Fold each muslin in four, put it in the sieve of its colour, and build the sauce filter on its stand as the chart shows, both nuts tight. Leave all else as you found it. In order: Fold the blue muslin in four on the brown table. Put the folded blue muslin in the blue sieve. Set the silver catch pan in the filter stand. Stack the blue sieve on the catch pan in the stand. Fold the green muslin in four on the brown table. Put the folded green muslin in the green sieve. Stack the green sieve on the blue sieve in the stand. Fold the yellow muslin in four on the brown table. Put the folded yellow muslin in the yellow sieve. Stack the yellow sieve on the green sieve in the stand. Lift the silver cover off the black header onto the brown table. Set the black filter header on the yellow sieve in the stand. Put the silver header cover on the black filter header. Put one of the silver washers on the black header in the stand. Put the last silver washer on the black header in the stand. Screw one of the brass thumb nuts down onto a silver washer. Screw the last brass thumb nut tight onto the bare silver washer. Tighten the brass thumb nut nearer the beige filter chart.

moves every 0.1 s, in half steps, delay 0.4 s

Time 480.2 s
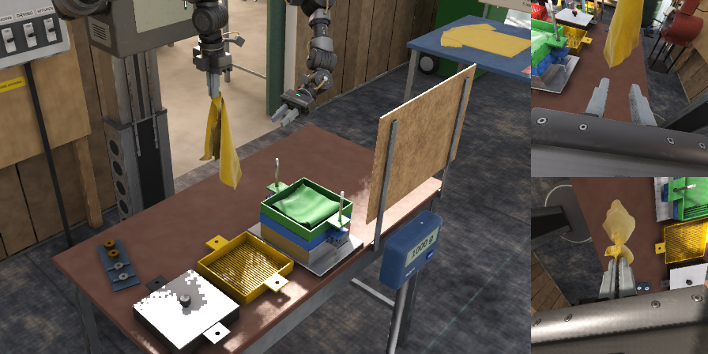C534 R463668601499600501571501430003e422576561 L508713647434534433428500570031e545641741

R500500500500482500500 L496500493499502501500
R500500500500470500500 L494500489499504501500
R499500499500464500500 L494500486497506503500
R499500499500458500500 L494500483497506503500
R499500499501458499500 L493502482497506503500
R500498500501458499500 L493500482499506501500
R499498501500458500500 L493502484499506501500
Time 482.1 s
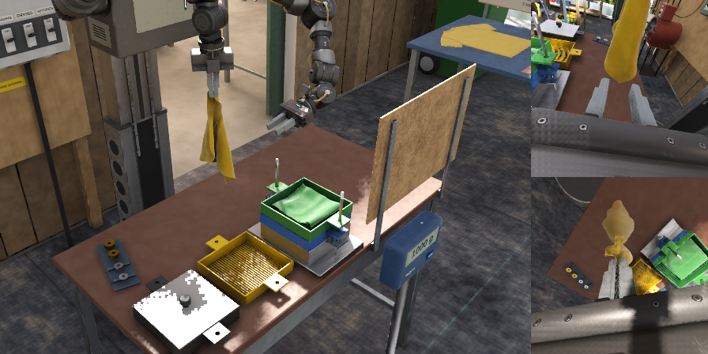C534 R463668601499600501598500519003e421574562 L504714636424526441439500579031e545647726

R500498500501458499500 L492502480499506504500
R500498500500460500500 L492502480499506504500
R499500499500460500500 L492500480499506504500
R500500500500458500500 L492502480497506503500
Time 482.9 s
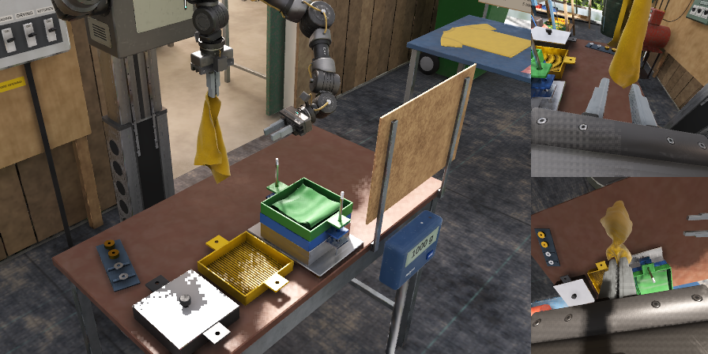C534 R463668601499600501572500569003e421572564 L501714628418520447446500584031e542651715

R500500500501460499500 L492502483499506504500
R499500499500460500500 L493500482
R499500499500458500500e501488507 L492502480499504501500
R499500501500458500500 L493500482499504501500
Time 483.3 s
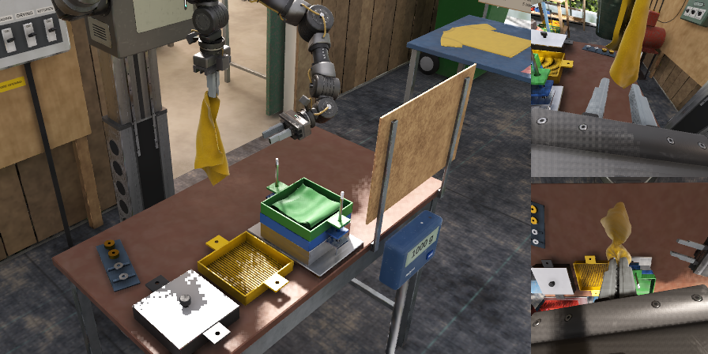C534 R463668601499600501549500587003e422571564 L500715624415518450449500586031e541653709

R500498503500458500500 L492502483497506503500
R499500501500458500500 L493502484
R500500500501458499500 L492502483499504504500
R499500499501458499500 L494502483500504503500
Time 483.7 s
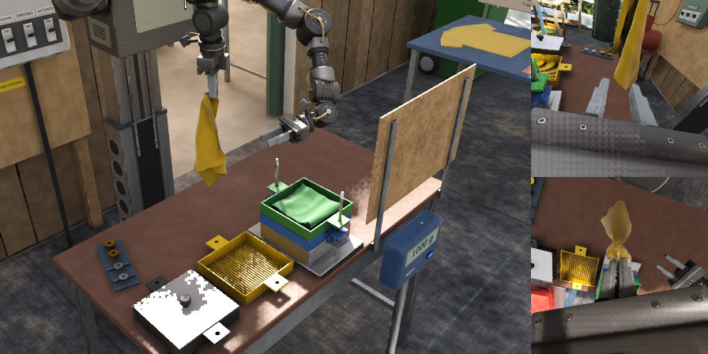C534 R463668601499600501523499597003e422570564 L498715620414516452452500588031e539654704

R499498499500458500500 L492502483500506503500
R499498499500458500500 L493500482499504501500
R501500501500458500500 L492500483497504503500
R501500501500460500500 L494502486497504503500
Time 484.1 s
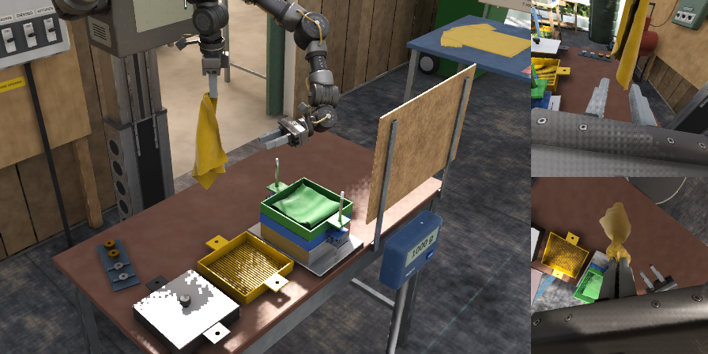C534 R463668601499600501494499600003e422569565 L497716617412514455455500589031e537656699

R500500500500466500500 L494502489
R500500500500476500500 L496502490499502501500
R500500500500488500500 L497500494500502500500
hold
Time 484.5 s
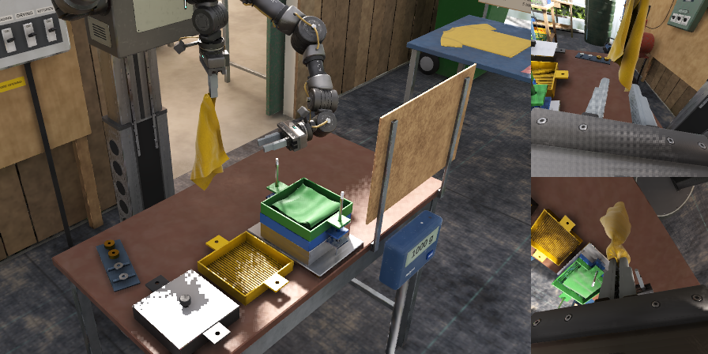C534 R463668601499600501466499594003e422568565 L495716614410512458458500591031e534657693

hold
hold
hold
hold
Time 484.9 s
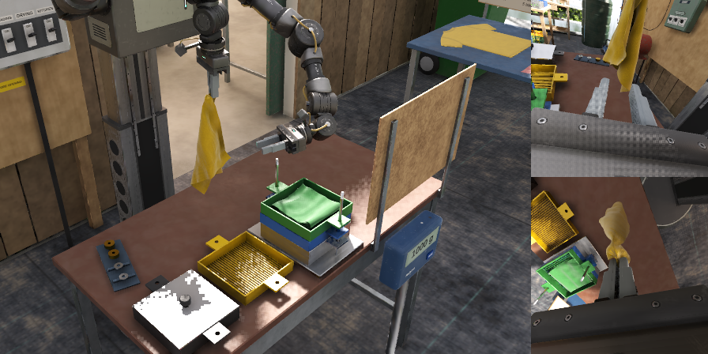C534 R463668601499600501450499586003e422568566 L494716612409511460459501591031e532658690

R497500500500498500500
hold
hold
R500498500
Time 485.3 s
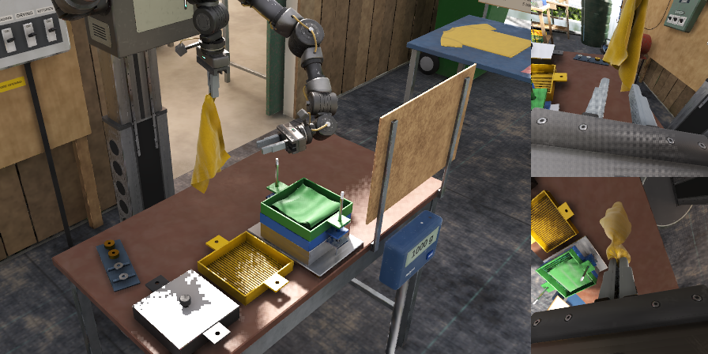C534 R463668601499600501450499586003e422568566 L495716612409511460460500591031e532658690

hold
hold
hold
hold
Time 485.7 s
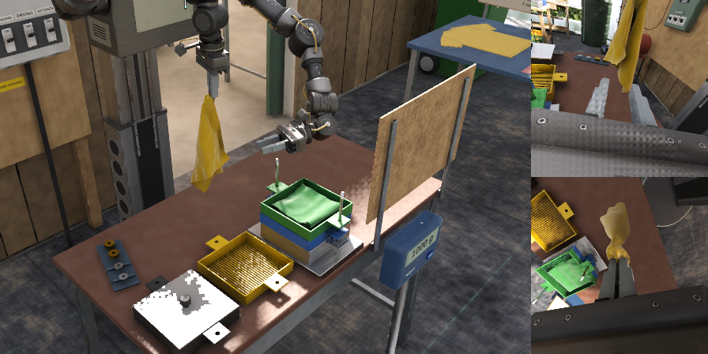C534 R463668601499600501449499586003e422568566 L495716612409511460460501591031e532658690

hold
hold
hold
hold
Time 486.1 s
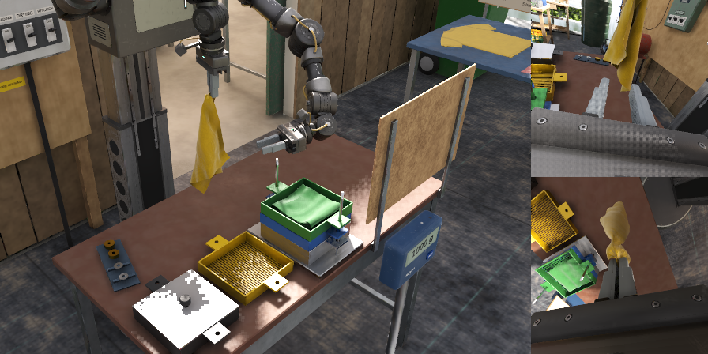C534 R463668601499600501449499586003e422568566 L495716612409511460460501591031e532658690

hold
hold
hold
hold
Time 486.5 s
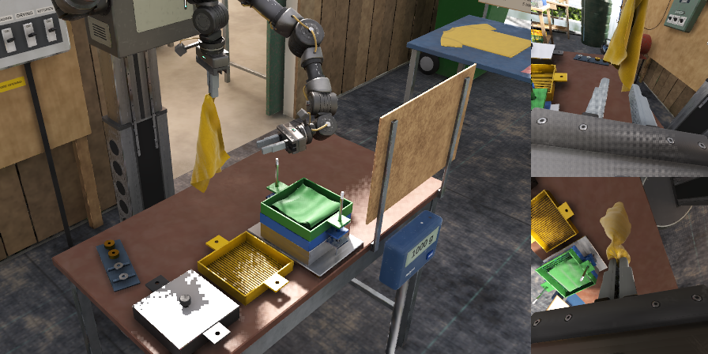C534 R463668601499600501449499586003e422568566 L495716612409511460460501591031e532658690

hold
L492500497497498494500
L482498493493498487500
L470496490487496479500
L462496487485494473500
L459496487485492470500
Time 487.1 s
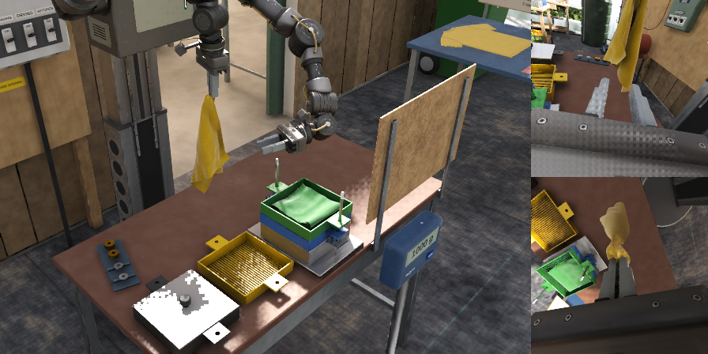C534 R463668601499600501449499586003e422568566 L495716612409511460460501591031e532658690

L459494484483492469500
L460494486483492469500e518472507
R500500500 L460496486483494469500
L460496486483494469500
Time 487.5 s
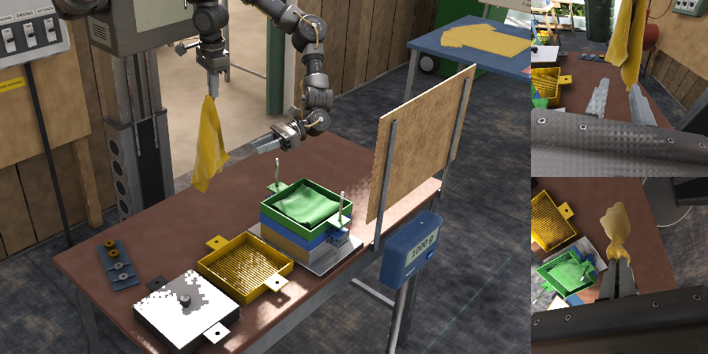C534 R463668601499600501449499586003e422568566 L489716610412519456458512590031e535655693

L462494484482494470500
L468494487486494474500
L477496491490494482500
L487498496
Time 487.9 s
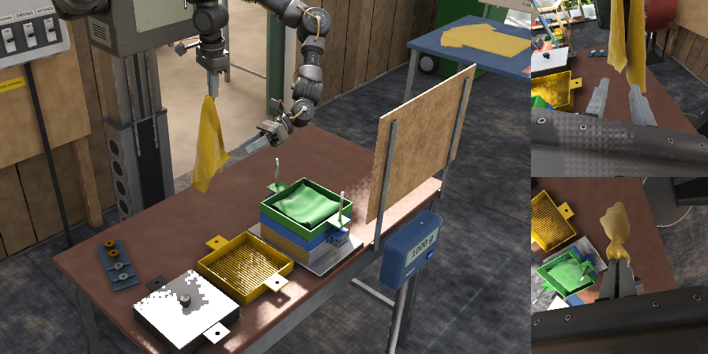C534 R463668601499600501449499586003e422568566 L482715607420532449458531585031e539649695

L496500499497500497500
hold
L500500500500500500500
hold
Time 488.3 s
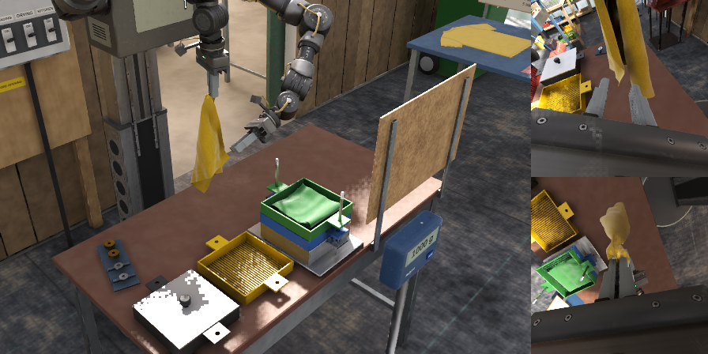C534 R463668601499600501449499586003e422568566 L475714604428539443462547580031e540647694

hold
L494502497
L490504493500500500497
L484508487
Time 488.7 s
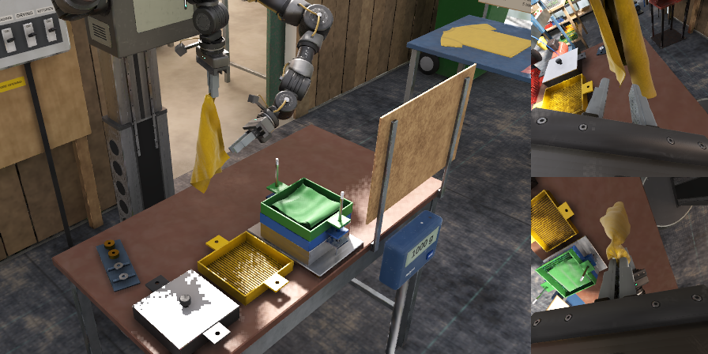C534 R463668601499600501449499586003e422568566 L475714604429540442462548579031e540647694

L479510484
L477512483
L479512484500500497497
L482510487
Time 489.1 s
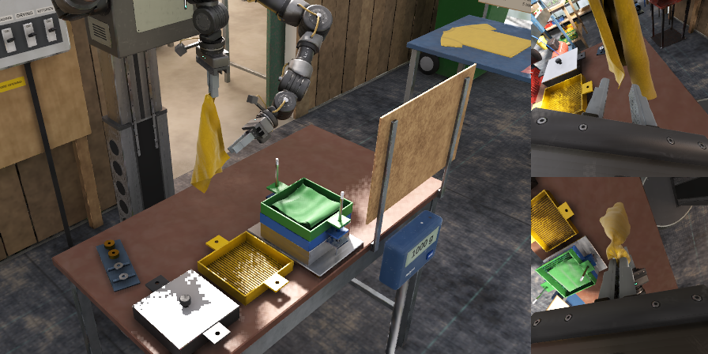C534 R463668601499600501449499586003e422568566 L474714604429540442462548579031e539648694

L486506491
L492504494
hold
hold
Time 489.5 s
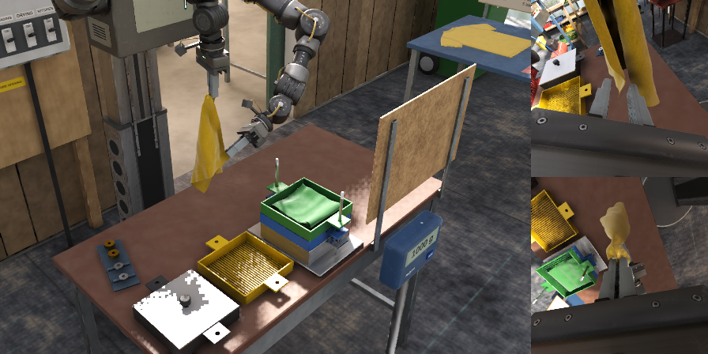C534 R463668601499600501449499586003e422568566 L470717600429540442462548579025e537650690

hold
L503498500500500500475
hold
hold
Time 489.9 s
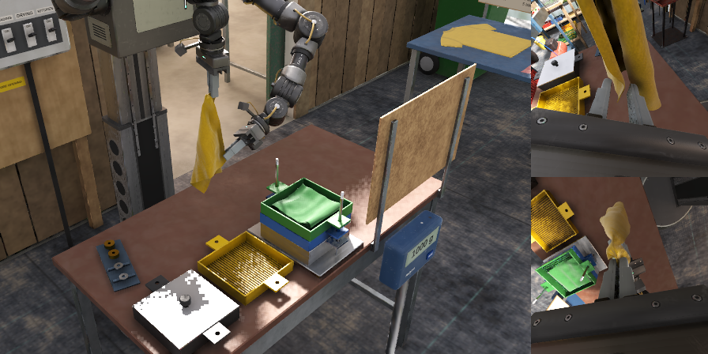C534 R463668601499600501449499586003e422568566 L468718599429541442463548579025e535651688

hold
hold
hold
hold
hold
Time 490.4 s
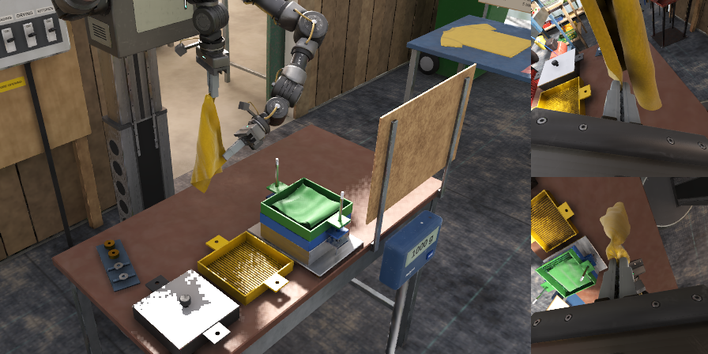C534 R463668601499600501449499586003e422568566 L468717599429541442463548579002e535651688

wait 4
R499500501500508500500e499492504 L504498504503498500500
R499500501500516500500e499496501 L508496511504496499500
R497500503500524500500 L514492517507494496500
R497500503499530499500 L517490523510494493500
R494500503499536499500 L520488526513494493500e521466513
R494500503500536500500 L517488526511494494500e520466511
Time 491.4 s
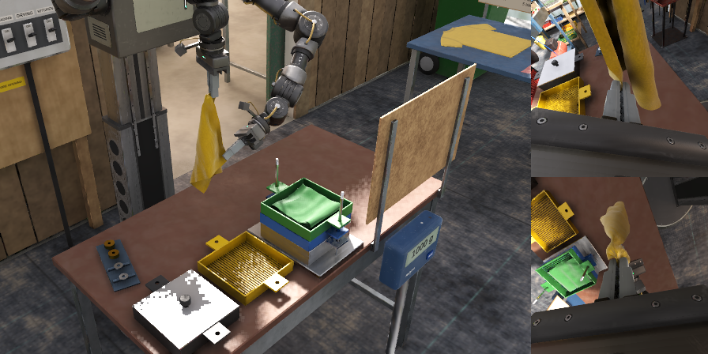C534 R463668601499600501450499587003e422568566 L468717599430541442462548579002e536651689

R494500503500536500500 L517488526511494494500e518470516
R494500503500536500500 L517488526511494494500e517472517
R496500504500536500500 L517488526513494493500
R496500504500536500500 L517488526511494492500
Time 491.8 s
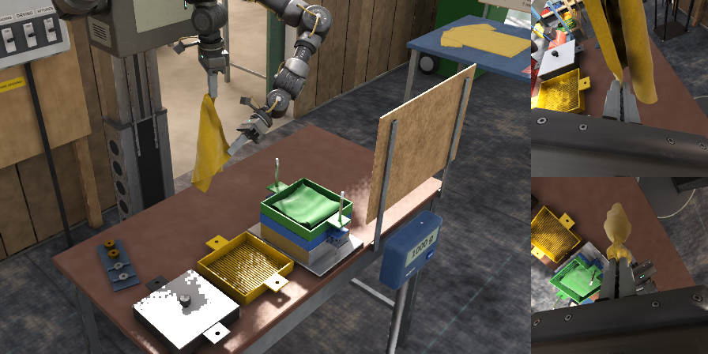C534 R462668601500600500468500595003e421568566 L472716603434547442461544581002e539647692

R494500503500538500500 L515486527511494492500
R494500503499536499500 L517486526511494494500
R493500504499536499500 L514486526511494494500
R493500504500536500500 L514486526511494494500
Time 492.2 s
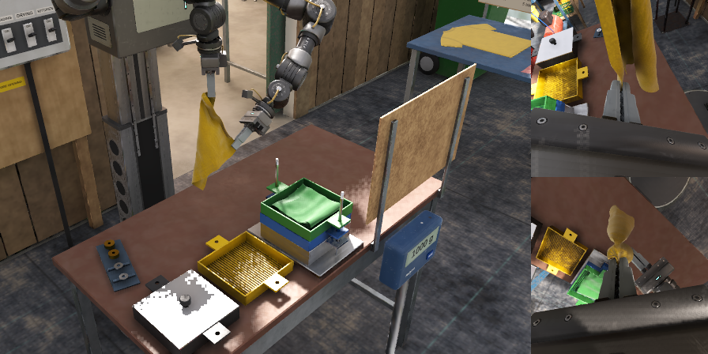C534 R461668602500600501493499600003e421569565 L475713608438554443459540582002e543641695

R493500504500538500500 L514486526513492493500
R494500503500536500500e500498503 L514486526513492493500
R494502503500536500500 L513486524513494493500
R494502503500536500500 L513484527513494493500
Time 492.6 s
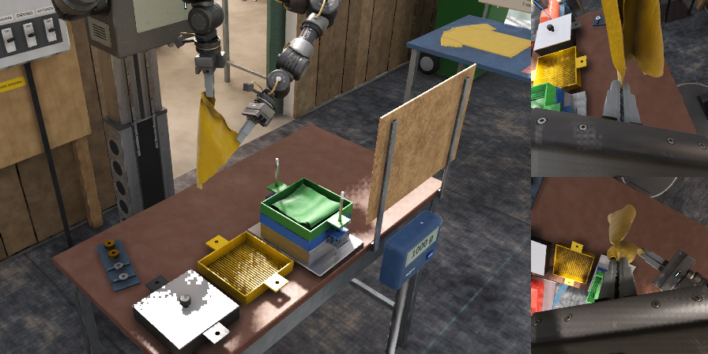C534 R460668602500600500517500598003e421570564 L478711613443561445457536583002e545635698

R493502504500536500500 L513484527514492492500
R493504504500536500500 L513482527514492492500
R493506504500536500500 L511482525514492492500
R491506506500536500500 L510482527514492492500
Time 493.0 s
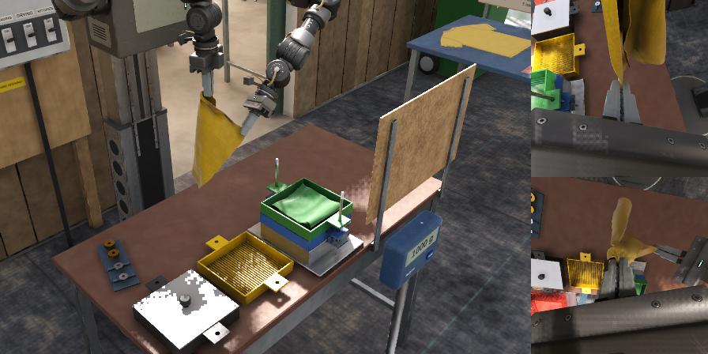C534 R459668603500600500542500591003e421570564 L481708618449568447454531584002e547630700

R493508507500536500500 L510482527514492492500e504462496
R493510507500536500500 L510482530514494492500e503460494
R491510506500536500500 L508482528513494493500e503458494
R491510506500536500500 L508482528513492493500
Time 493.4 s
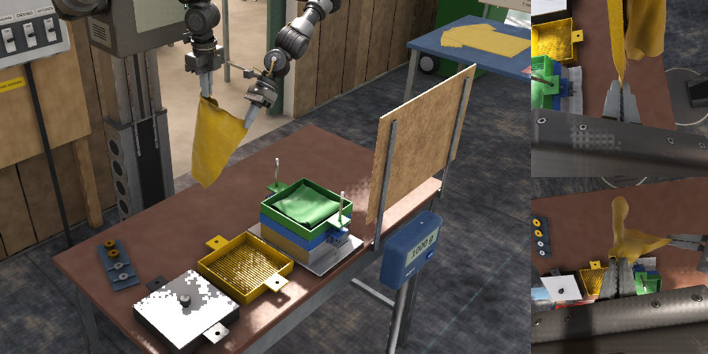C534 R458669604500600500563500578003e421571564 L484704624456576451452526584002e549623701

R491510506500536500500 L507482527514492492500
R491512506500536500500 L507482527514492492500
R491512506500538500500e504506501 L506484528514492492500
R491512506500536500500e506506503 L506486528514492492500
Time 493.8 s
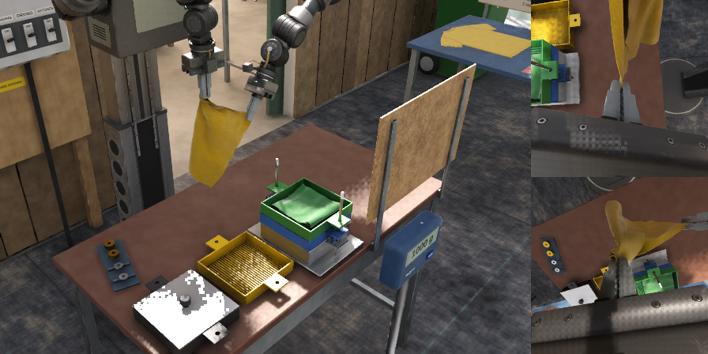C534 R456671605500600500580500560003e422573563 L486701629463582457449521583002e549616701

R491512506500536500500e506504503 L507486527514492492500
R493512507500536500500e507508501 L506488525514492492500
R493512507500536500500 L506488525514492492500
R491512506500536500500 L506490525514494492500
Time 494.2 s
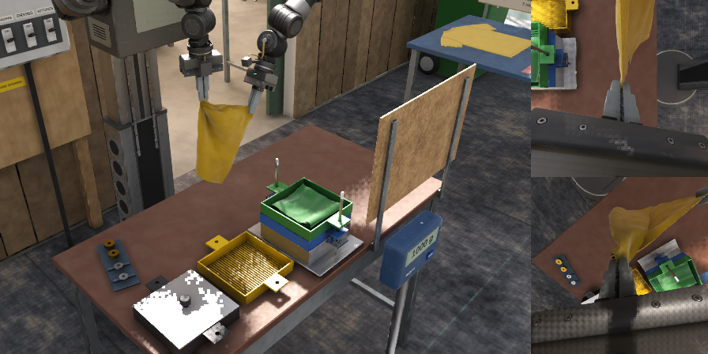C534 R455673606500600500593500538003e423575563 L487698635470588462445516582002e549608699

R491514506500536500500 L506490525514494492500
R490516507500536500500 L504490524514492492500
R491516508500536500500 L504490524514492492500
R491516506500536500500 L504490524513492493500
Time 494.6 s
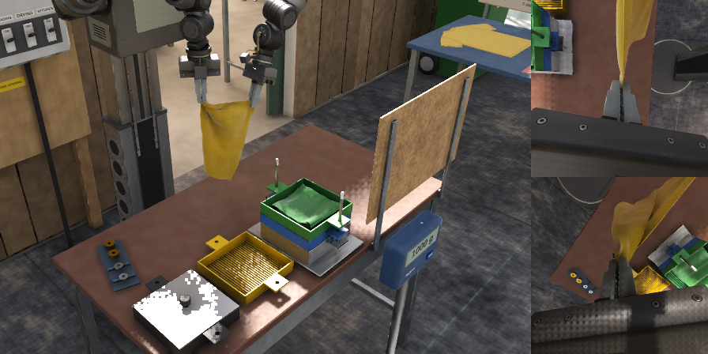C534 R453676607500600499599500514003e424576563 L488695640477592469441512580002e548601695

R491516506501538501500 L506490525513492493500
R490518507500538500500 L506490525514492492500
R490518507500536500500 L503492525514492492500
R490518507500536500500 L503492523514492492500
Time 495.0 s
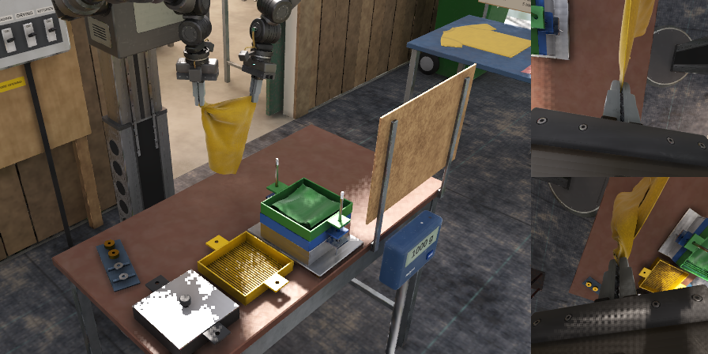C534 R452679609500600499599500489003e425579563 L489693645484596477438508578002e545595690

R490520507500536500500 L501494524514492492500
R490520507499536501500 L504494524514492492500
R489522506499536501500e511512506 L503494525514492492500
R489520506499534501500 L503494525514492492500
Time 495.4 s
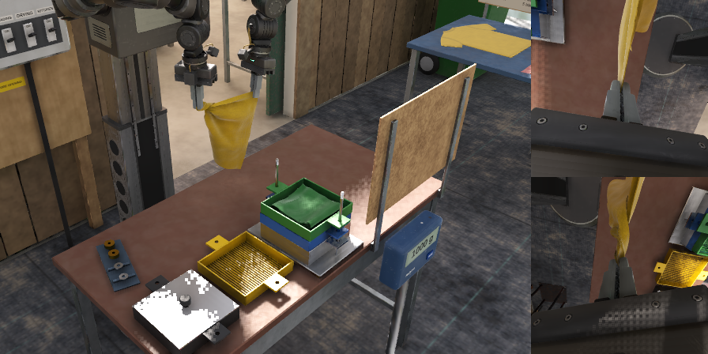C534 R450682610500600500593500464003e427583563 L490691650490598485434505575002e543590686

R490518504499530501500 L503496523513494493500
R492512503499522501500 L503498517510496493500
R493508499 L504498510
R496502496499504501500
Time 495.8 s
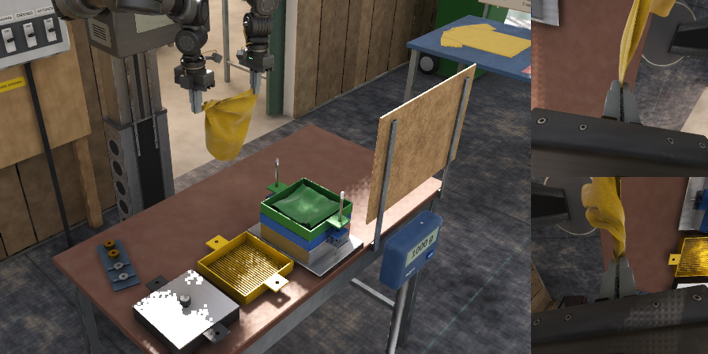C534 R449686612500600500582500442003e429586563 L491690654496600493430502572002e539586681

hold
R496500496
hold
hold
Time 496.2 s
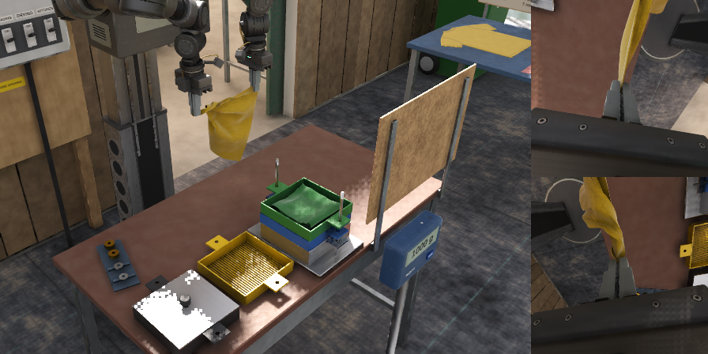C534 R448689613501600500572500430003e430588564 L491689657500600499428501570002e536584677

hold
hold
hold
hold
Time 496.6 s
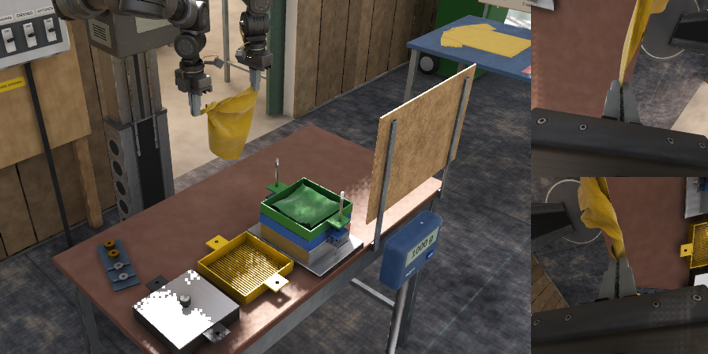C534 R448689613501600500571500430003e430588564 L491689657500600499428501569002e536583677

hold
hold
hold
hold
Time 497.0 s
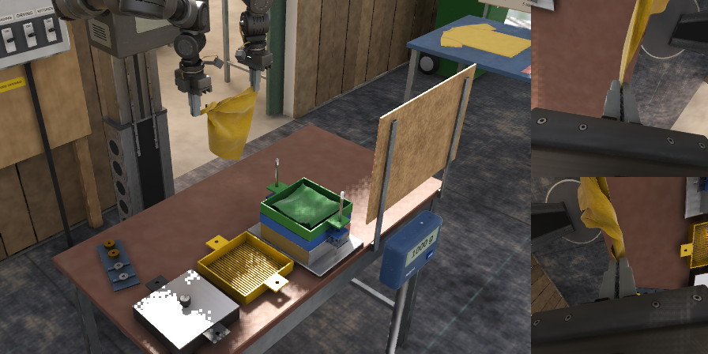C534 R448689613501600500571500430003e430588564 L491689657500600499428501569002e536583677

hold
hold
R503502497504498499500 L507492499e496484501
R510506499510498493500 L511482492503500500500
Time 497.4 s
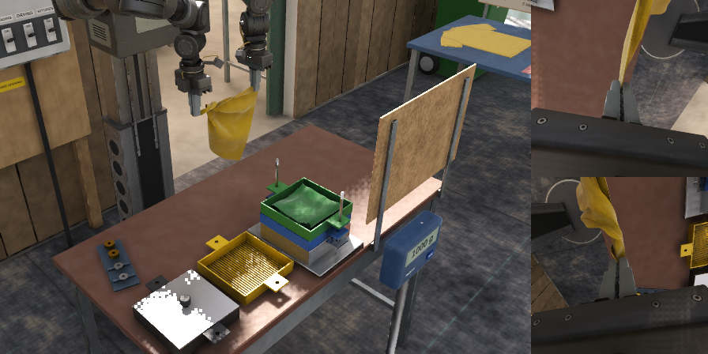C534 R448689613501600500571500430003e430588564 L491689657500600499428501569002e536583677

R520512503516498484500 L517470483
R527516504521498479500 L521464476503500500500
R535518507524500476500 L526460472
R538518507526500475500 L526462472501500499500
